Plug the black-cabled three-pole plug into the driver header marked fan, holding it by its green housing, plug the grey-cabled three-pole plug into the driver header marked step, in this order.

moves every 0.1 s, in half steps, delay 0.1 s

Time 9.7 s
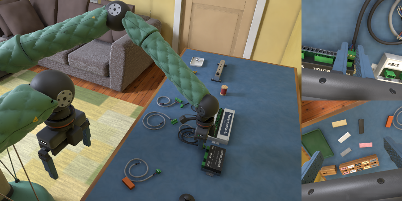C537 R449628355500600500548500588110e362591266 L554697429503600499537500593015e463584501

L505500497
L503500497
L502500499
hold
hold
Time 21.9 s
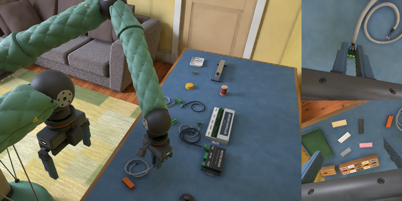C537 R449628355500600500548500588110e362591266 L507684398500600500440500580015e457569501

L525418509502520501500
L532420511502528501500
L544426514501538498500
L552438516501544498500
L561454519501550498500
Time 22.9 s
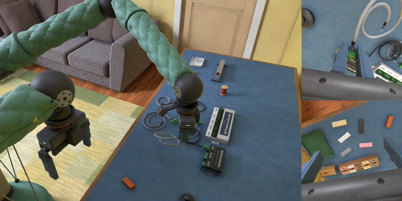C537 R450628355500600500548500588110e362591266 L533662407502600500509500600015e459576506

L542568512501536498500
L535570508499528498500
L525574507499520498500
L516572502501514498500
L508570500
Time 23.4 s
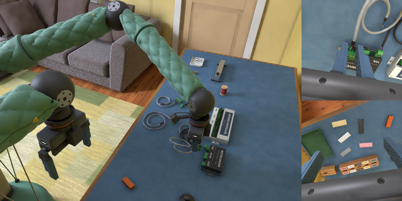C537 R450628355500600500548500588110e362591266 L543680409503600499535500594015e464587503

R496500499 L504570499e516530463
L501558498e510516463
L499544498e509508461
L498528499e507506467
L498514499e508508471
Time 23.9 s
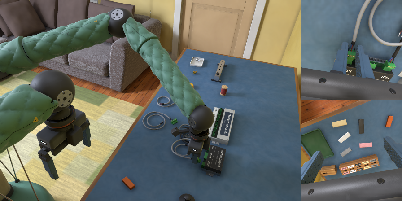C537 R449628355500600500548500588110e362591266 L545695409503600500537499593015e466589497

L498504499e506508479
hold
hold
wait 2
L502498499500502500500
L505498497e507510475
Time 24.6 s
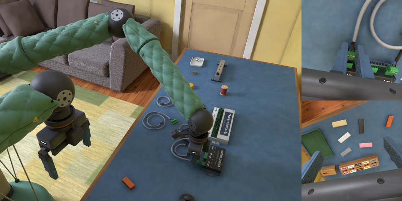C537 R449628355500600500548500588110e362591266 L545696409503600499537499593015e466589496

L505498495e506508472
L505498495e506506472
L505500495e505508474
L503500497498500499500e507508475
L502500499
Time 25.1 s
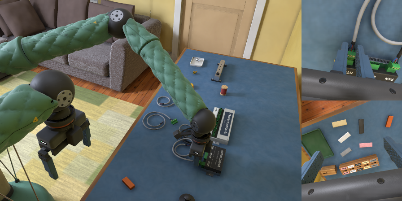C537 R449628355500600500548500588110e362591266 L547696408503600499538500593015e466588494

hold
hold
L505502497
L507504496e506508472
L509504496e507508469
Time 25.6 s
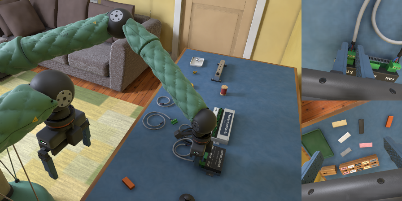C537 R449628355500600500548500588110e362591266 L547696408502600499538500593015e466588492

L510504494e506508471
L512504495e507512473
L510502494e507510473
L509502496e506510477
L507502496
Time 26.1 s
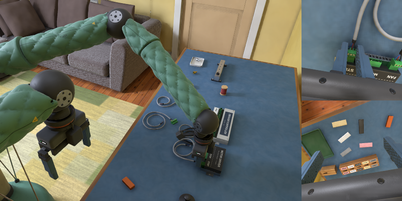C537 R449628355500600500548500588110e362592266 L549697407502600499538500593015e466587489

hold
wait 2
L500500500501502498510
L500500500501502498504
hold
L501500498499500498500
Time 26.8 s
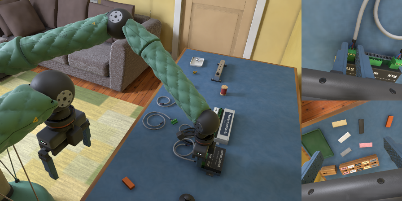C537 R450628355500600500548500588110e362592266 L549697407502600499538500592025e466587489

hold
hold
L494498500
L486500505
L479500507501498498500
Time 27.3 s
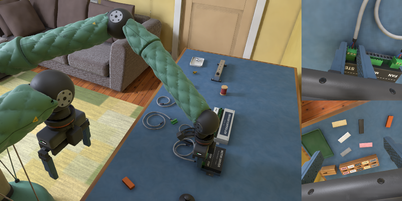C537 R449628355500600500548500588110e362591266 L549697407503600499538500592019e466587490

L481500507
L487500503
hold
hold
L498500501500500500494
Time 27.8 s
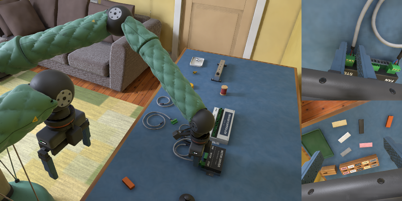C537 R449628355500600500548500588110e362591266 L546697408503600499537500593019e465585492

hold
hold
hold
hold
L501500498
L503500497
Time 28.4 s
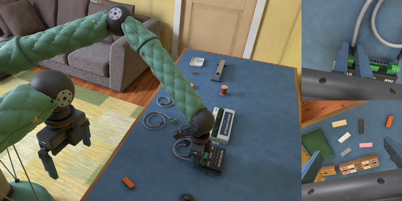C537 R449628355500600500548500588110e362591266 L546697409503600499537500593013e465585492

L503500497
L505498495
L507500496
L510500494
hold
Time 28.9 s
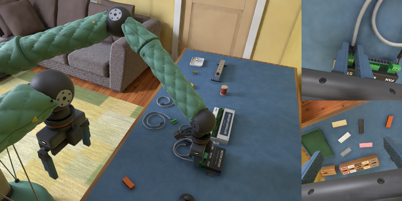C537 R449628355500600500548500588110e362592266 L547697408502600499538500593013e466586491

hold
L505500497
L501500498499500498508
hold
hold
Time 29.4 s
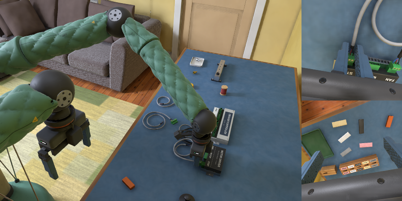C537 R450628355500600500548500588110e362592266 L547697408502600499538500593021e466587491

hold
hold
L498496499
L502498499
L505500497
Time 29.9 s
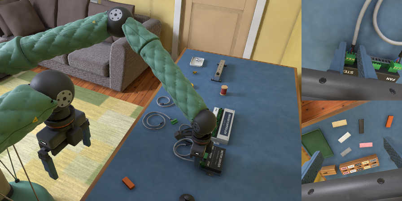C537 R449628355500600500548500588110e362591266 L548697408503600499538500593021e466586491

hold
hold
L496498499501500498479
hold
hold
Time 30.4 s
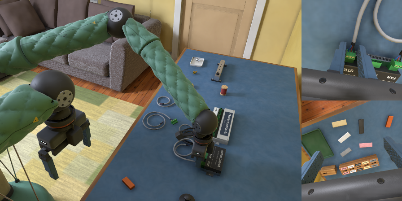C537 R449628355500600500548500588110e362591266 L548697408503600499538500593015e466586490

L498500499
hold
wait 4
L496500499500500500510
L496500499500500500508
hold
